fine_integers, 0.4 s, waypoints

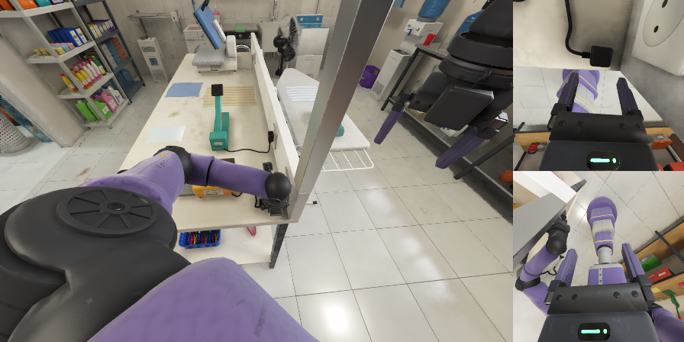R 366 2 1294, 0 0 -100, 0 -100 0, 68. L 326 185 969, 24 14 -96, 67 -74 6, 58. Camera 84 52 1454, 50 42 -76, 64 -77 0
36625,206,129442,31393,-7,-26,6800,32562,18478,96915,-28606,-11098,-4224,5800

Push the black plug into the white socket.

36666,193,129425,31405,-7,-13,6800,33766,19077,91601,-28724,-11165,-4114,5800
